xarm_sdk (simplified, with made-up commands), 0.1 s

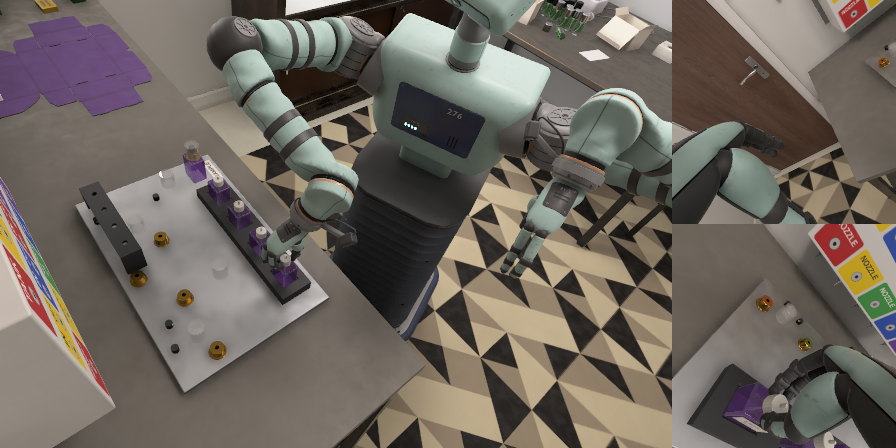R 506 -114 90, -17 -1 -98, 81 -57 -14, 15, tips 12 23 105, 21 51 105, 5 51 105. L 413 228 310, 0 0 -100, -100 0 0, 81, tips 13 10 103, 18 -89 104, 3 -90 105. Base. Camera 905 119 784, -60 -22 -77, -49 86 14
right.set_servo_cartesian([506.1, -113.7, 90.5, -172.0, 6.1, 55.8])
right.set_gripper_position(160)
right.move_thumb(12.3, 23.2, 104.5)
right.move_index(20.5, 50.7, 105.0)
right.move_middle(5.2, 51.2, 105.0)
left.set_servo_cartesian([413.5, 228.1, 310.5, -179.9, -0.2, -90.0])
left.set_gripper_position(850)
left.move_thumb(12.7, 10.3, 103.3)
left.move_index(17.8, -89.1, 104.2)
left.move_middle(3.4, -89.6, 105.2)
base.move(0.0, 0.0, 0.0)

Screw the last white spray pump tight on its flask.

right.set_servo_cartesian([505.8, -113.9, 90.6, -172.0, 6.1, 63.1])
right.set_gripper_position(182)
right.move_thumb(12.4, 22.9, 104.5)
right.move_index(20.3, 52.0, 105.1)
right.move_middle(5.1, 51.8, 104.9)
left.set_servo_cartesian([413.3, 227.9, 310.6, -179.9, -0.1, -90.0])
base.move(0.2, 0.1, 0.0)
